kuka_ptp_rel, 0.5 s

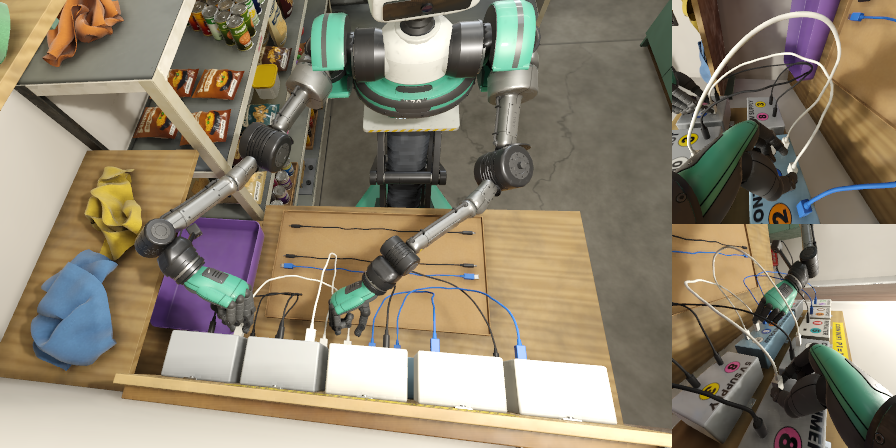R joints 86 24 -4 36 59 -93 -118, 696 -330 372, 72 6 -70, -11 99 -3, 1, tips 21 37 123, 15 61 126, 7 45 63, -10 43 55, -22 42 51. L joints 74 1 -60 58 54 -44 -55, 668 -137 222, 72 -2 -70, -1 100 -4, 16, tips 15 -25 124, 15 -69 126, 7 -43 74, -10 -40 66, -21 -39 60. Torso joints 297. Base. Camera 770 -41 1034, -40 -16 -90, -9 99 -14

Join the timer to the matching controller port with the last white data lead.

R: PTP_REL {A1 0.67, A2 0.21, A3 -0.05, A4 -1.13, A5 -0.05, A6 0.01, A7 -0.64}
R: GRIP(0.0)
L: PTP_REL {A1 0.29, A2 -0.83, A3 0.12, A4 -1.92, A5 0.81, A6 0.43, A7 -1.23}
